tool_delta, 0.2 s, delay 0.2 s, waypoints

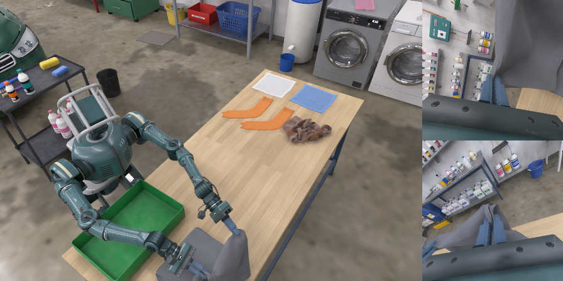R -70 1100 461, 83 40 -39, -52 31 -79, 6. L 49 1108 625, 59 41 -69, -34 91 25, 4. Base. Camera 1350, -3 69 72, 100 4 0

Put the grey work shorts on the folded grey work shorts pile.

R470501484502484501499 L506533477485493498496 B500500500
